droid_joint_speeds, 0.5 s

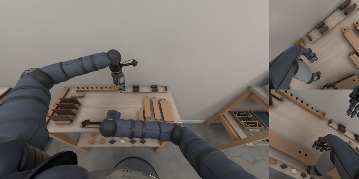R joints 45 -9 -89 101 9 -95 88, 334 215 57, -3 17 -99, 98 20 0, 57, tips 15 11 124, 21 83 125, 4 83 125, -12 84 122, -27 86 109. L joints 83 45 -81 102 78 -92 68, 506 184 183, -47 -10 -88, -85 -19 48, 34, tips 15 -22 125, 24 -71 125, 6 -71 125, -10 -40 66, -21 -39 59. Torso joints 766. Base. Head 12 47. Camera 128 17 617, 67 14 -73, 21 -98 0

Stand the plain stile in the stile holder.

[-0.07, 0.03, -0.06, -0.08, -0.08, 0.12, 0.04, 0.40, 0.000, 0.000, 0.000, 0.000, 0.000, 0.000, 0.000, 0.000, 0.000, 0.000, 0.000, 0.000, 0.000, 0.000, 0.000, 0.00, 0.00, 0.00, 0.00, 0.00, 0.00, 0.00, 0.65, 0.000, 0.000, 0.000, 0.000, 0.000, 0.000, 0.000, 0.000, 0.000, 0.000, 0.000, 0.000, 0.000, 0.000, 0.000, 0.000, 0.000, 0.000, 0.000, 0.00, 0.00]
